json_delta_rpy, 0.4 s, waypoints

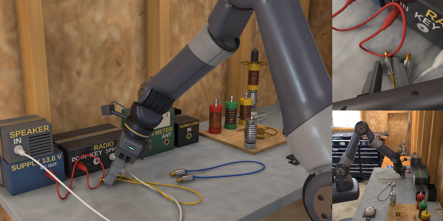R 565 -44 877, 41 27 -87, 55 -84 0, 22. Camera 42 581 1256, 49 -83 -26, -86 -51 0

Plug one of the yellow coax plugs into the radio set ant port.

{"arm": {"position": {"x": -1.8, "y": -1.1, "z": -1.3}, "rotation": {"roll": 0.1, "pitch": -0.2, "yaw": 0.0}}}
